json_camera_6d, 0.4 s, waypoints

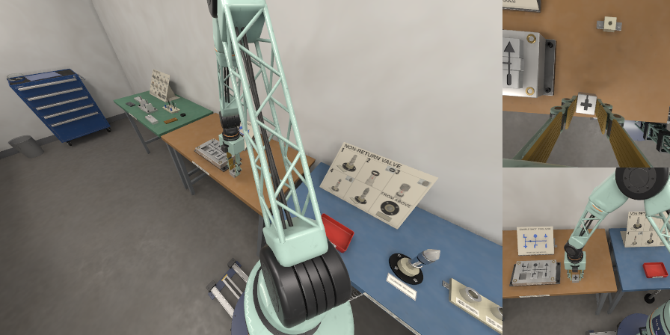R -103 13 1041, 0 73 68, 70 49 -52, 47. Camera 819, 0 -73 -69
{"arm": {"position": [-0.103, 0.013, 1.041], "rotation": [0.710, -0.483, 0.513, 0.704, 0.485, -0.518], "gripper": 0.047}}

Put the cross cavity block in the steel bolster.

{"arm": {"position": [-0.212, -0.097, 1.107], "rotation": [0.688, -0.499, 0.526, 0.725, 0.474, -0.499], "gripper": 0.038}}
